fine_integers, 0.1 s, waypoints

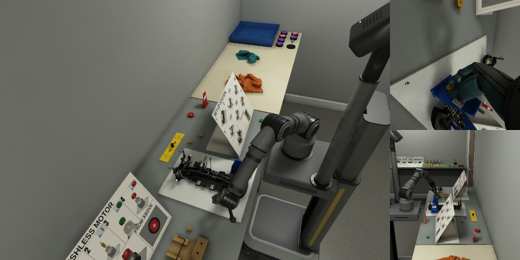R 304 346 50, -29 -58 -76, 93 0 -36, 0, tips 9 31 103, 19 49 105, 5 36 56. Base. Camera 133 944 1066, 32 -66 -68, -92 -39 -6
30369,34550,5050,18574,20813,-9972,0,900,3073,10263,1927,4938,10469,544,3630,5579,0,0,0

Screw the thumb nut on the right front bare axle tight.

30078,34211,4850,18307,16199,-2212,0,1504,4747,9603,1617,3301,9721,554,3628,5461,26,-56,-5
